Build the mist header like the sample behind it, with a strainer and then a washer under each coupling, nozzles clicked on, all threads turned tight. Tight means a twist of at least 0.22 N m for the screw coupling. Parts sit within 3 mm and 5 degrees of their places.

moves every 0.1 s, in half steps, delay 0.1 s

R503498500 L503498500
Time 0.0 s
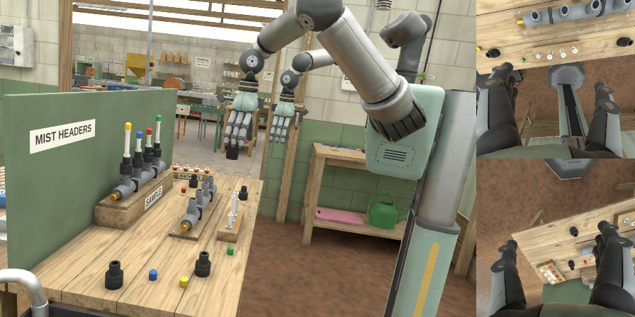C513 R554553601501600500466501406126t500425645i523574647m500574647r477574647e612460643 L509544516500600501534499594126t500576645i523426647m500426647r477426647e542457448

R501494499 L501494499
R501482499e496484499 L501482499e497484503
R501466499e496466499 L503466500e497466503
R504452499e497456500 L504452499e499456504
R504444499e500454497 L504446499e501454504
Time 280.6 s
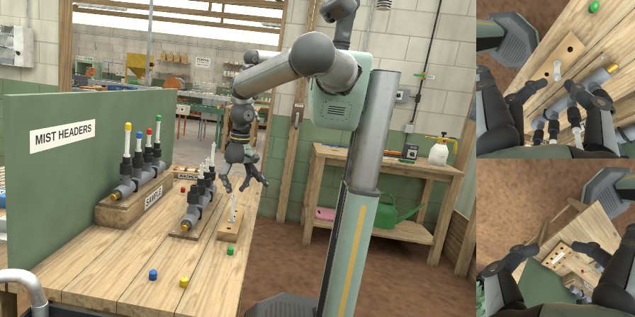C513 R513550698500600500570500428047t500467629i523603629m500531630r477603629e578467728 L509586509503600502413504450026t500523645i523400631m500479646r477398630e541484452

Re499498501 L501572501e479536510
L503568500e484534510
L503554500r500500499e486528508
L503536500
L500518500r500499499
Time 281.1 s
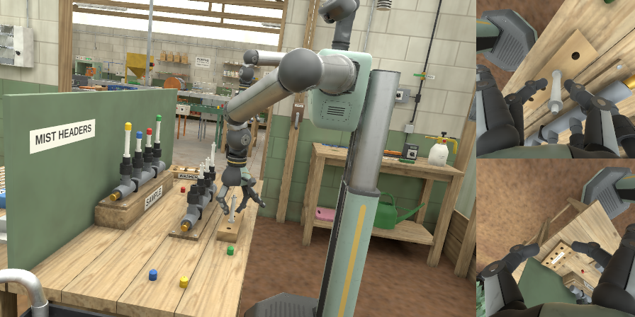C513 R513550698500600500570500428047t500467629i523603629m500531630r477603629e578467728 L509604509504600501414504450026t500523645i523399631m500479646r477399630e537492454

L501506499
hold
hold
hold
L503498500500502500500t500496500i500498498m500502501
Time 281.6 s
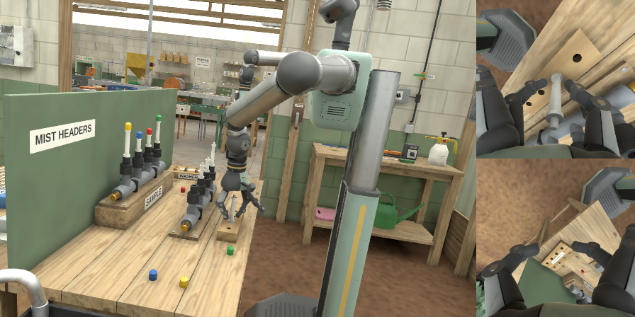C513 R513550698500600500570500428047t500467629i523603629m500531630r477603629e578467728 L509605509503600502414503450026t500523645i523399631m500479646r477397629e537492454

Lt500494500m500504501
L501498499500504500500
Lt500494500m500506500
L501498499500504500500t500497499m500504499
Lt500493497i500499499m500511496r500503503
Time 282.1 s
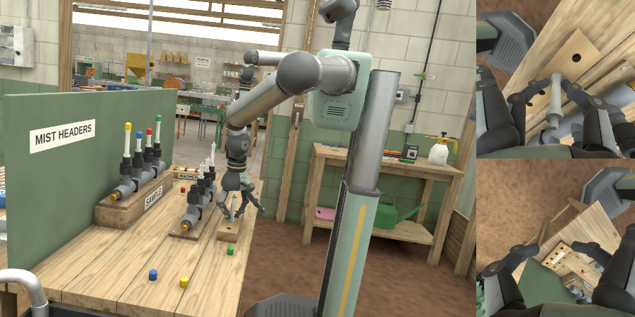C513 R513550698500600500570500428047t500467629i523603629m500531630r477603629e578467728 L509605509503600501412504453014t500516645i523400632m500485647r477397629e537492454

L501500501500502500500t500499500i500497497m500501500r500501500
L501496501500504500500t500495498i500498498m500507497r500502502
L503480500t500490496i500501501m500514494r500504503
L501460499t500487495i500504503m500520491r500505504
L494436497500498500500i500506505r500507505
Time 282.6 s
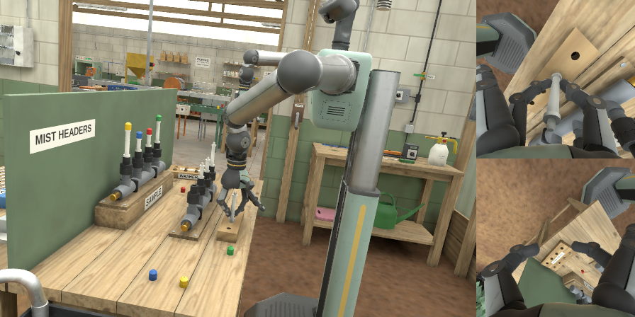C513 R513550698500600500570500428047t500467629i523603629m500531630r477603629e578467728 L509601509504600501411504455008t500514644i523403634m500488645r477402633e538491453

L483418497i500507505m500518492r500506505
L465412498499498501500i500507505r500507505
L448410498m500517492r500507504
L434418498499498499500i500505503m500516493r500505503e473466515
L426426499499496499500t500489496r500505503e462456527
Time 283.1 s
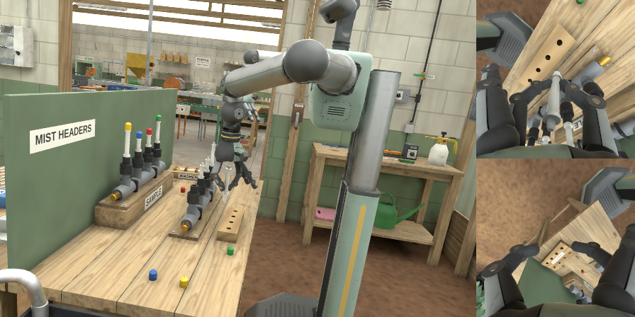C513 R513550698500600500570500428047t500467629i523603629m500531630r477603629e578467728 L498578509503600501412503453008t500514644i523411640m500488645r477412640e538484453

L419434498t500490496i500503502r500507504e459452529
L418442496500498500500i500503502m500515494r500506503e457446536
L429462499500498500500e459456538
L446482500t500491496i500501500m500514494r500503501
L473494498r500503501
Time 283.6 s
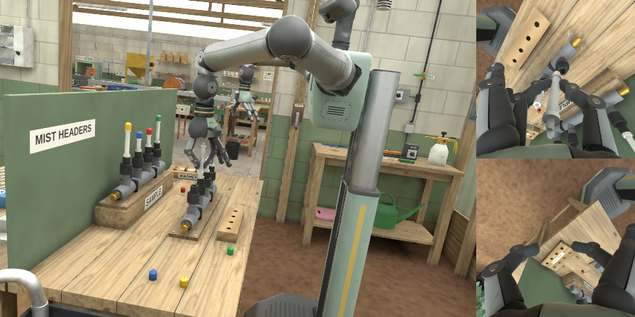C513 R513550698500600500570500428047t500467629i523603629m500531630r477603629e578467728 L478566508504600501413504451008t500514644i523416643m500488646r477419644e528473461

L493498499t500492497i500501500m500513495r500503501
L501500499i500503501
Li500504502
L503502500i500504502m500512495
L503516494504498499500t500493497i500504502
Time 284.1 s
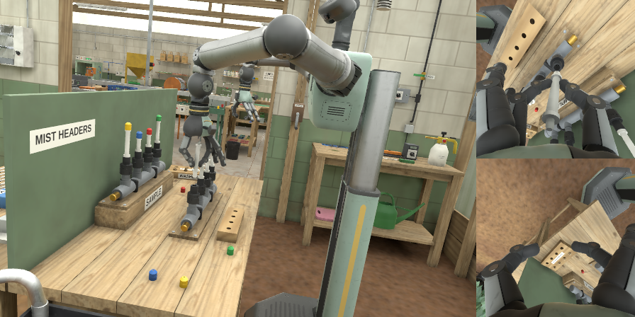C513 R513550698500600500570500428047t500467629i523603629m500531630r477603629e578467728 L477566508503600501413503451008t500514644i523419644m500488646r477422645e527473462

L503530492507498496500m500511495
L501532493506500497500m500511496
L503526497
L503520500
L503520500
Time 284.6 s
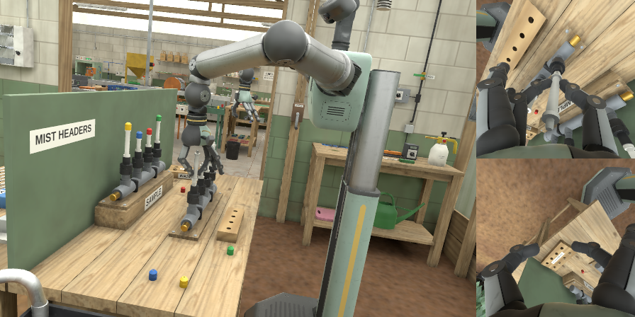C513 R513550698500600500570500428047t500467629i523603629m500531630r477603629e578467728 L477573507505600505413507451009t500514644i523422645m500488646r477422645e527476461

L503520500
L503518500
L501510499t500494498m500510496
L501504499
hold
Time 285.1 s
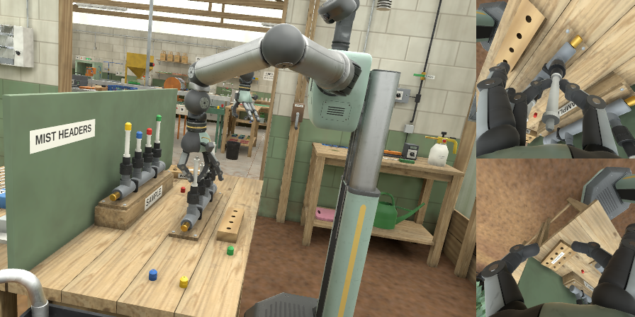C513 R513550698500600500570500428047t500467629i523603629m500531630r477603629e578467728 L477577507505600505413507451009t500514644i523422645m500488646r477422645e527478462

hold
L503500500500498500500t500497499m500505498
Lt500499500m500500501
L501500499500496500500t500501500m500499500
hold
L503500500500498500500t500502500m500500499
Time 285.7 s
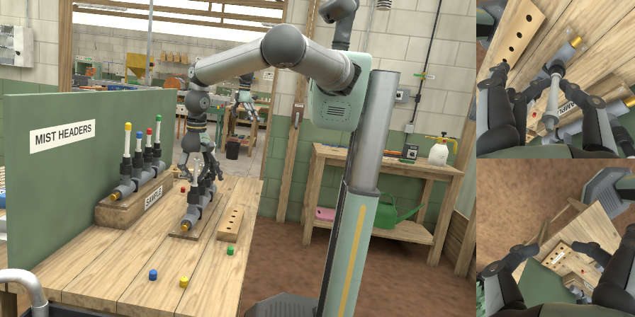C513 R513550698500600500570500428047t500467629i523603629m500531630r477603629e578467728 L477577507505600505415507449012t500515645i523422645m500486647r477422645e527478462

L503494500500498500500m500499500
L503472500500498500500t500506500i500498499m500495500r500498499
L501446499t500509500i500487493m500492500r500488494
L501422499t500508500i500484490r500483491e508466500
L503408500i500483489m500495500r500484490e510454502
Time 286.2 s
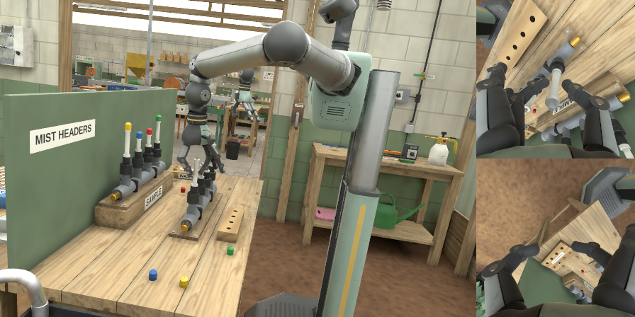C513 R513550698500600500570500428047t500467629i523603629m500531630r477603629e578467728 L477567507505600505415507448025t500522645i523412640m500480646r477412640e529474461

L503420494500496500500i500487491r500488491e510458502
L504450482500492500500i500491493r500492493e511476497
L505486456500486500500i500495496r500493494
L508516431497482500500
L508534414497480500500i500498498
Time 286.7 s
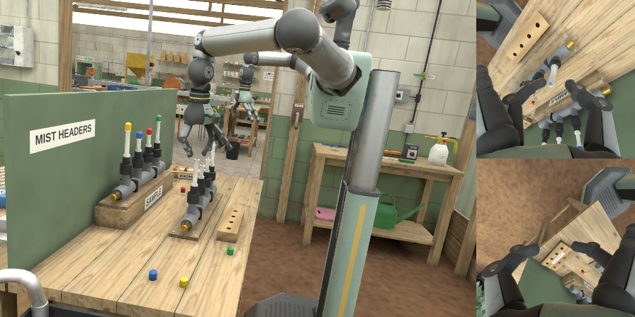C513 R513550699500600500570500428047t500467629i523603629m500531630r477603629e578466728 L478557498504600505421506439030t500525645i523398630m500477646r477399630e535471457

L509544407500482500500
L509546407500482500500
L509546410499482501500
L509550410499482501500
L508552411499482501500
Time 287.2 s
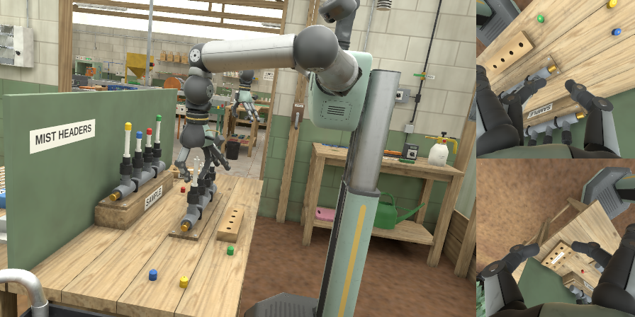C513 R513550698500600500570500428047t500467629i523603629m500531630r477603629e578466728 L480570473503600506432506427030t500525645i523397629m500477646r477398629e545480450

L508552414499484501500
L509554412497484503500
L509558412497484503500
L508558414499482501500
L506558418499482501500e489524506
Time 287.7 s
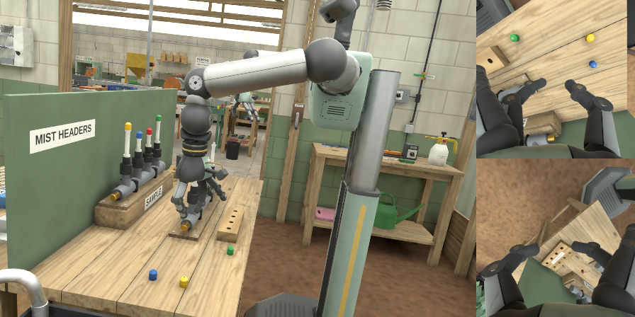C513 R513550698500600500570500428047t500467629i523603629m500531630r477603629e578466728 L482586449502600505445505417030t500525645i523397629m500477646r477398629e548485448

L506562421497482500500e482528510
L508566425497482500500e476528513
L508566431499482501500e472530514
L506556449499484501500
L506542469499488501500
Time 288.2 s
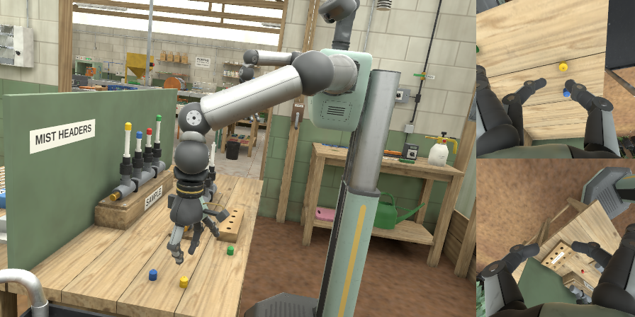C513 R513550698500600500570500428047t500467629i523603629m500531630r477603629e578466728 L484604429502600504459504409030t500525645i523397629m500477646r477398629e542493451

L503522486
L503504497499498501500
hold
hold
hold
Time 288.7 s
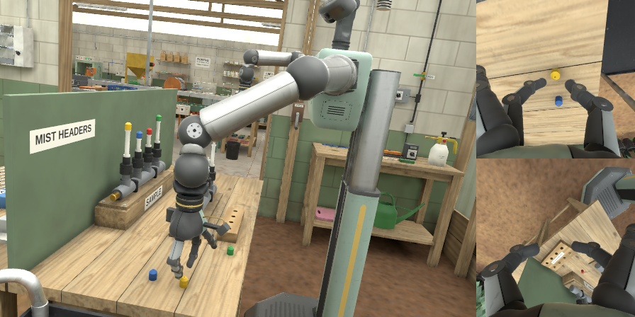C513 R513550698500600500570500428047t500467629i523603629m500531630r477603629e578466728 L484607427501600503462503408030t500525645i523397629m500477646r477398629e541494452

hold
hold
L501496504
hold
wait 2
L506518503
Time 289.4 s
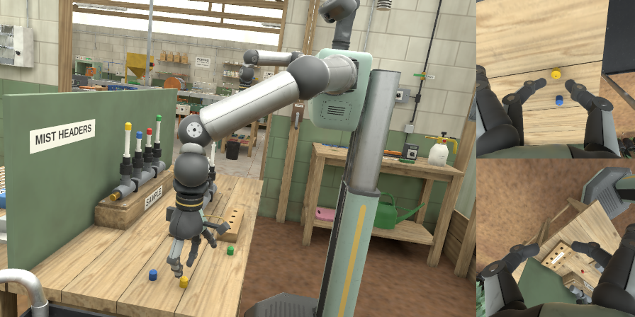C513 R513550698500600500570500428047t500467629i523603629m500531630r477603629e578466728 L484606427501600503462503408030t500525645i523397629m500477646r477398629e541494452

L506538503
L504538504501500499500
L503526503
L501512501
L503500500
